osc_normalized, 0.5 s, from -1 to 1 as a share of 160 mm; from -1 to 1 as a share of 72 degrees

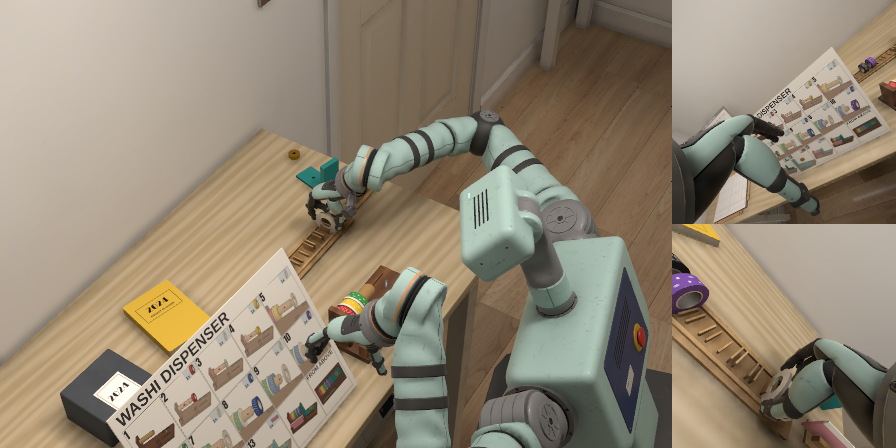R 632 -233 39, 0 0 -100, 97 -25 0, 29, tips 13 10 105, 13 67 105, 5 37 61. L 404 299 317, 0 0 -100, -100 0 0, 81, tips 13 10 103, 18 -89 104, 3 -90 105. Base. Camera 92 1209 1533, 24 -67 -70, -95 -32 -1

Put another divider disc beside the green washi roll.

[-0.026, 0.026, 0.238, 0.000, 0.000, 0.000, 0.66, 0.001, 0.029, -0.007, 0.001, -0.027, -0.007, 0.000, 0.001, -0.019, 0.000, 0.000, 0.000, 0.000, 0.000, 0.000, -1.00, 0.000, 0.000, 0.000, 0.000, 0.000, 0.000, 0.000, 0.000, 0.000, 0.000, 0.000, 0.000]
